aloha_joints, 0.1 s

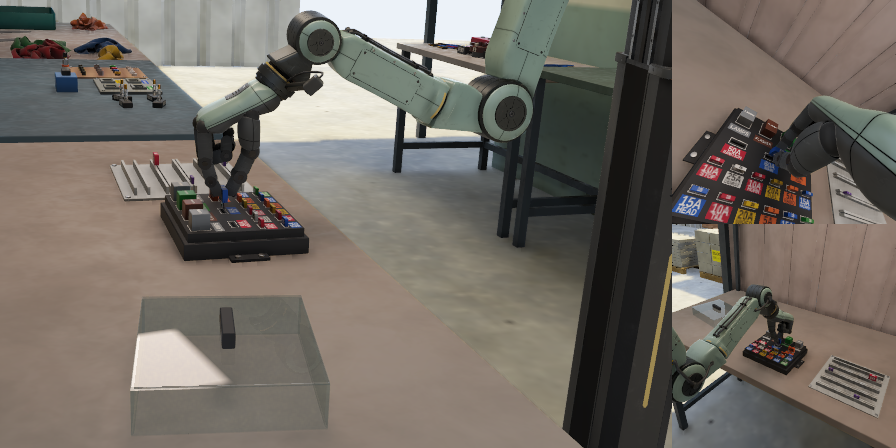R joints -20 9 106 -6 -76 9, 610 187 930, 4 0 -100, 98 18 4, 0, tips 19 44 148, 22 66 150, 8 54 76, -14 51 67. Torso joints 725. Base. Camera 464 1461 1269, -2 -96 -29, -100 1 6
[-0.346, 0.161, 1.845, -0.112, -1.327, 0.149, 0.00, 0.019, 0.044, 0.148, 0.022, 0.066, 0.150, 0.008, 0.054, 0.076, -0.014, 0.051, 0.067, 0.725, 0.000, 0.000, 0.000]

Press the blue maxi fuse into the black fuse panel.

[-0.342, 0.159, 1.844, -0.107, -1.323, 0.147, 0.00, 0.021, 0.059, 0.143, 0.025, 0.052, 0.145, 0.008, 0.054, 0.076, -0.013, 0.051, 0.067, 0.726, 0.000, 0.000, 0.000]
